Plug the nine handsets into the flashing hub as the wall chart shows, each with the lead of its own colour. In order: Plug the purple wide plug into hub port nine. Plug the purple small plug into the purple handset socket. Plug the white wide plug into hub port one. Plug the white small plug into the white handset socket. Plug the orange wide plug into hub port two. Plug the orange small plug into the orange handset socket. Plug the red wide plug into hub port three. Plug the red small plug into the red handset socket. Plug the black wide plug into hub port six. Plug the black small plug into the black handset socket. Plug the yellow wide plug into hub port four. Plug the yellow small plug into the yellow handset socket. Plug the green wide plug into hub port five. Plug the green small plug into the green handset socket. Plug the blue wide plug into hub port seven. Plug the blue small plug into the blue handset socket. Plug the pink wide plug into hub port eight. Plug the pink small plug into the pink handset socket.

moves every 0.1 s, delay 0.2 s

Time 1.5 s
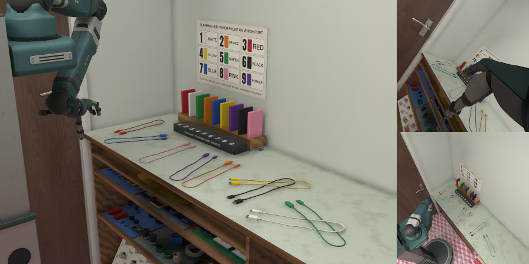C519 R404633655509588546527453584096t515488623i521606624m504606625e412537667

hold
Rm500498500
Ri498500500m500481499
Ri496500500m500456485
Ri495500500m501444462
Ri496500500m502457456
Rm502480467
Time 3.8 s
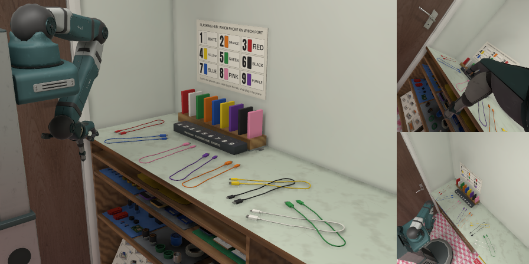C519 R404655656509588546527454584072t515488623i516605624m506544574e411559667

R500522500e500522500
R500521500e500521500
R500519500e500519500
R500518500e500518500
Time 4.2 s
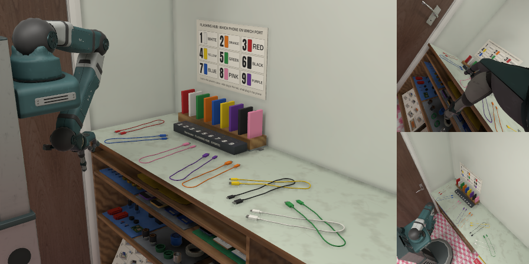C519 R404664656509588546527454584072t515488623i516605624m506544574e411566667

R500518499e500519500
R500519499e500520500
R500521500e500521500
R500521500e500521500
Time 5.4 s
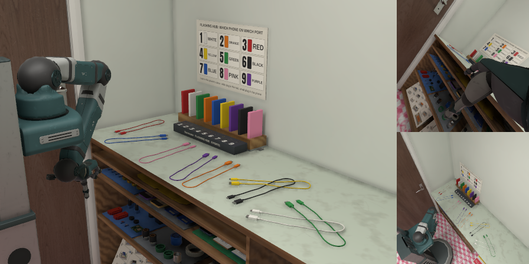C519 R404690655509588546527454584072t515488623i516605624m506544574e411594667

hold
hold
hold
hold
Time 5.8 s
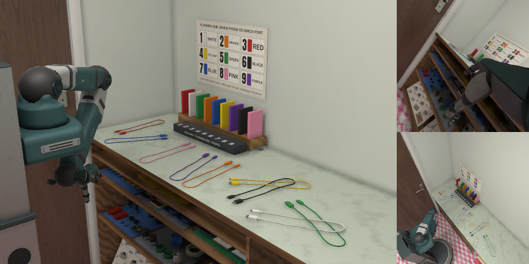C519 R404692656509588546527454584072t515488623i516605624m506544574e412596667

hold
R511495508498503500500t500503501i500494501
R523489516497506501500t500512501i500483499
R531484522496508501500i500484497
R536482523494509501500t500512500i500486491
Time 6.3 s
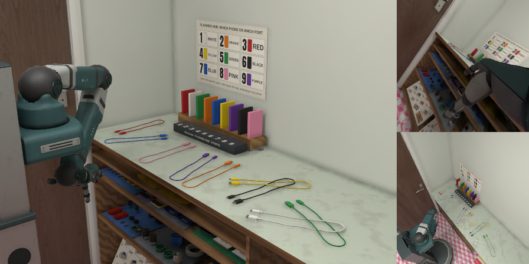C519 R406692657510589545528454584071t515488623i516604624m506544574e413594667

R541480519493510502500t500509496i500487484
R544478514494511502500t500511490i501489486
R545477506494512503500t500513483i501490491
R546477499493512503500i501491498
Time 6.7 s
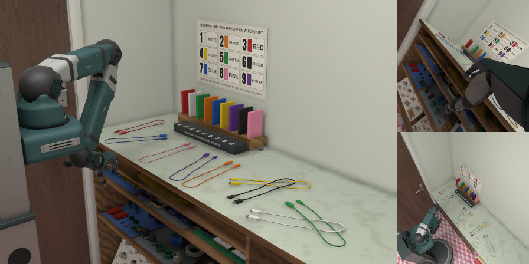C519 R423683667514593535542463583042t515505623i516579613m506544574e427565660

R546477494493512503500t501511491i501495500
R546477489493512503500t501510496i500495500
R545477486494512503500t501510499i500496500
R544477483494512504500t500500499i500497499
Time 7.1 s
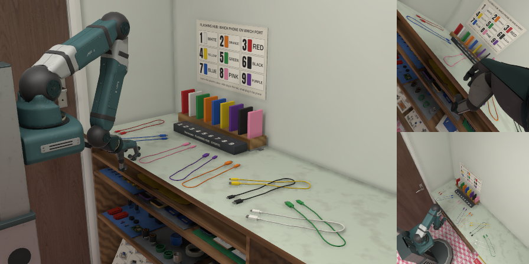C519 R440675666514596525556472578026t516516608i517570608m506544574e433548650

R543477480494512504500t500502499i501493498m500500498
R543478477495512504500t500499500i500499500m500499500
R541479474495512505500t501503500m500500501
R539479473495512505500t501503500i500501501m500500501
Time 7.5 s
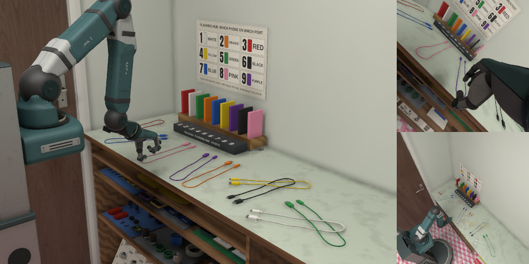C519 R458665660512598514571482568017t516523606i517566607m506544574e437531633

R534480473496510504500t501505498i501495498m500500499
R530483475496509504500t500502500i500500501m500501500
R525486478497507503500i500501501m500500501
R519489483498506502500i499503501m500500501
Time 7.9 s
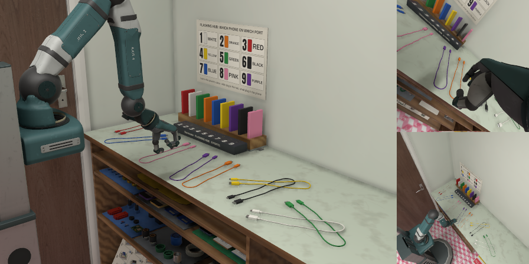C519 R474656649507600506582491556012t517527606i518565607m506543574e436520618

R510494489
R504498495499501501500
hold
hold
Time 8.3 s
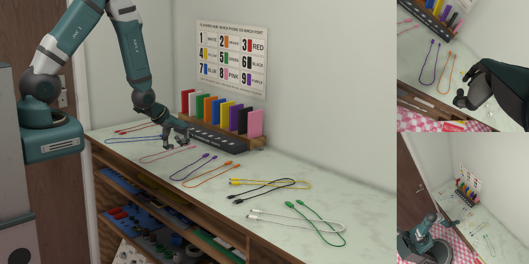C519 R481652642503600502587496549012t517528606i517566608m506544575e435516612

hold
B500500503
B500500508
B500500515
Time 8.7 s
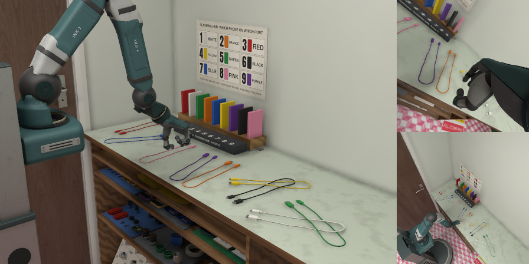C519 R481652642503600502587497549012t517528606i517566608m506543574e435516611

B500500521
R500500501 B500500526
B500500532
B500500537
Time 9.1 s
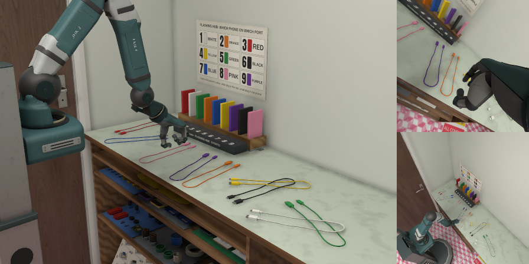C519 R478652647503600502585497553012t517528606i517566608m506543574e434516614

B500500543
B500500548
B500500552
B500500557
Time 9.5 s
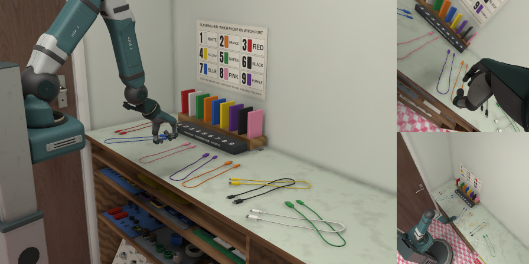C519 R468652660502600502577497564012t517528606i517566608m506543574e428516621

R499500500 B500500562
B500500566
B500500569
B500500573
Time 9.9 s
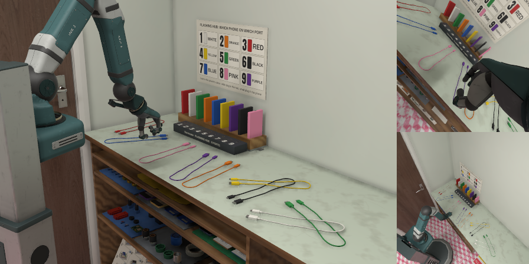C519 R451652675502600503564497577012t517528606i517566608m506543574e419516630

B500500576
B500500579
B500500581
B500500583
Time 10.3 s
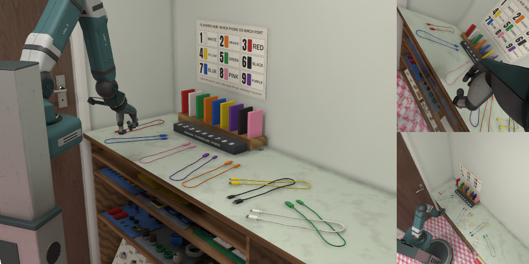C519 R427652689501600503545497589012t517528606i517566608m506543574e406516637

B500500584
B500500586
R499500500 B500500587
B500500587
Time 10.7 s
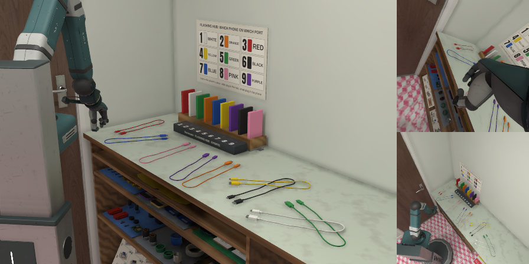C519 R401652697501600503524497597012t517528606i517566608m506543574e394516641

B500500587
B500500586
B500500585
B500500584
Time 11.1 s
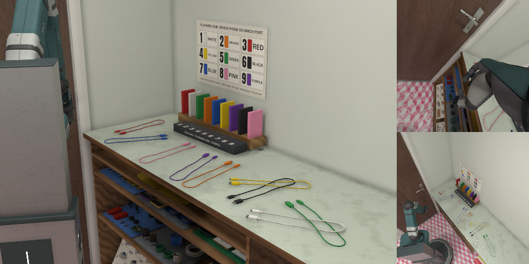C519 R365652698500600503495497600012t517528606i517566608m506543574e372516643

B500500583
B500500580
B500500577
B500500575
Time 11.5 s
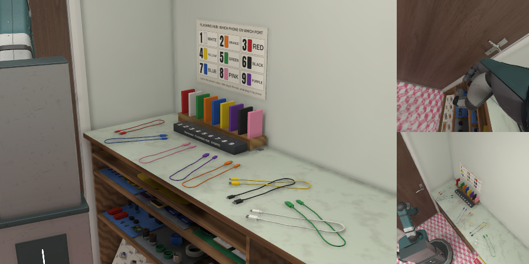C519 R335652691499600503470497595012t517528606i517566608m506543574e356516640

B500500572
B500500567
R500500501 B500500564
B500500559
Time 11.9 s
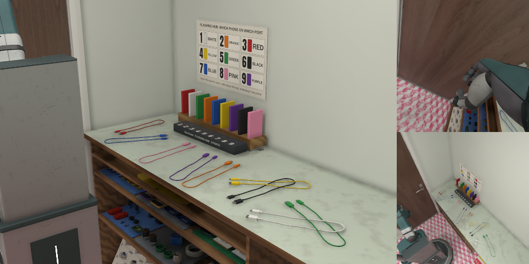C519 R312652679498600503451497587012t517528606i517566608m506543574e343516633

B500500555
B500500550
B500500545
B500500540
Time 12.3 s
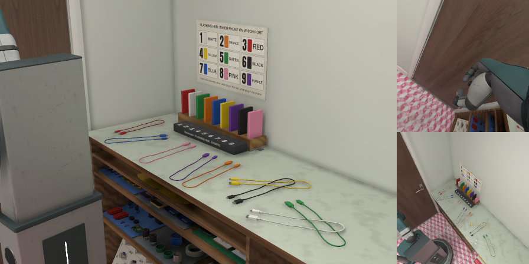C519 R297652669498600502438497579012t517528606i517566608m506543574e335516628

B500500535
R501500500 B500500529
B500500523
B500500517
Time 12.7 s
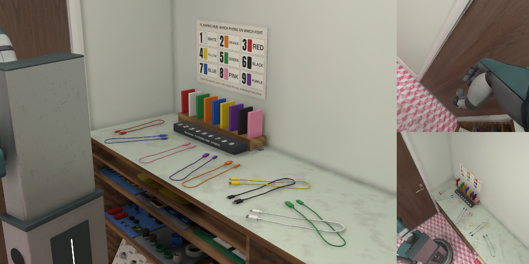C519 R287652659498600502430497571012t517528606i517566608m506543574e329516623

R500500501 B500500511
B500500506
B501500500
B502500493
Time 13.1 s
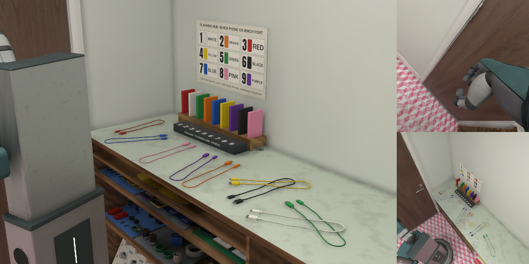C519 R283652654498600502426497568012t517528606i517566608m506543574e327516620

B503500487
B505500481
B507500475
B509500470
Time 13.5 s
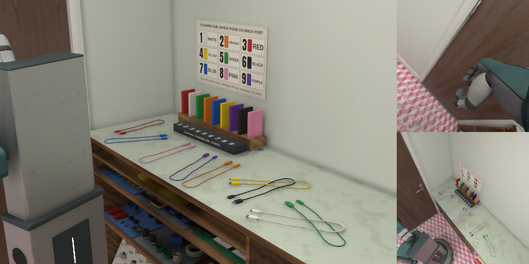C519 R284652657498600502428497569012t517528606i517566608m506543574e327516621

B511500465
B513500459
R501500501 B514499454
B515499448
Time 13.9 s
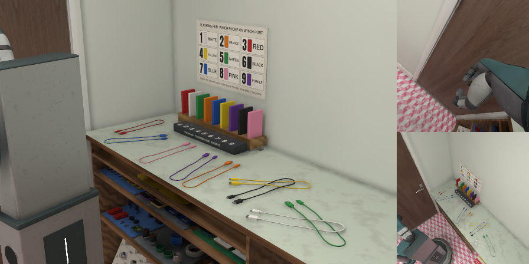C519 R290652670498600502436497577012t517528606i517566608m506543574e328516630

B516499445
B518499441
B520499437
B521499433
